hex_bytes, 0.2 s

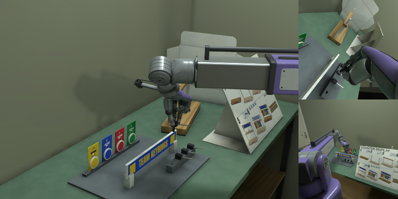R 95 538 1190, 7 100 -5, 49 1 87, 10, tips 15 34 122, 24 60 122, 7 58 123, -8 28 65, -17 31 56. Base. Camera 697, 1 36 93, 100 -2 0

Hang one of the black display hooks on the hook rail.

8A99CA6948007F5796FFF800800800800800800800800800800800800800800800800800800
